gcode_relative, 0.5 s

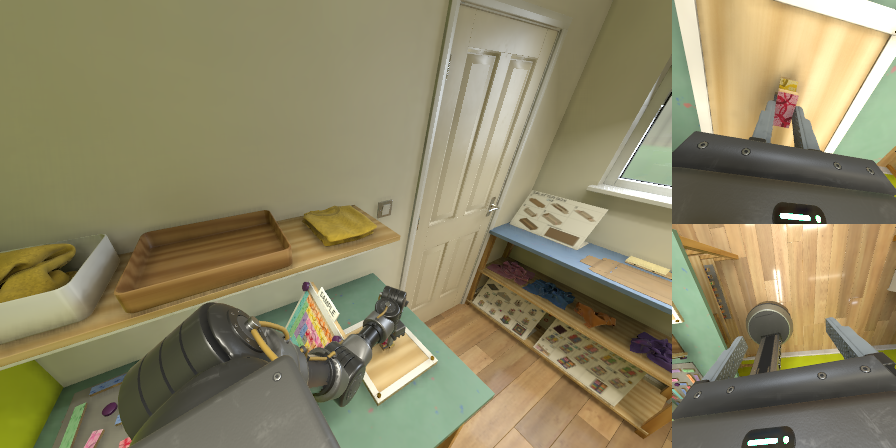R 457 -279 455, 0 0 -100, 0 -100 0, 110. L 574 411 67, 0 0 -100, -12 -99 0, 25. Base. Head 55 28. Camera 103 75 851, 51 72 -47, 82 -57 0

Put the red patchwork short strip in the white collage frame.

T2 G91 G1 X9.0 Y19.9 Z-8.5 A0.0 B0.0 C0.0 S18.7
